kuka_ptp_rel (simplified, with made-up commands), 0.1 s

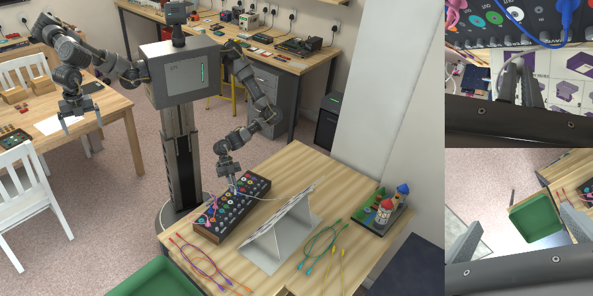R joints -4 135 8 109 -74 42 121, 373 -513 1387, 0 0 -100, 0 100 0, 110. L joints 45 20 -93 101 4 -79 85, 521 49 942, 70 -4 -71, 7 100 2, 9. Torso joints 927. Base. Camera 1558 -504 2115, -71 34 -62, 44 90 -2

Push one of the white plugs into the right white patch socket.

R: PTP_REL {A1 0.07, A2 -0.03, A3 -0.03, A4 0.04, A5 -0.02, A6 -0.01, A7 -0.01}
L: PTP_REL {A1 0.32, A2 -1.00, A3 -2.13, A4 -1.31, A5 1.24, A6 0.34, A7 0.86}
L: GRIP(0.0)
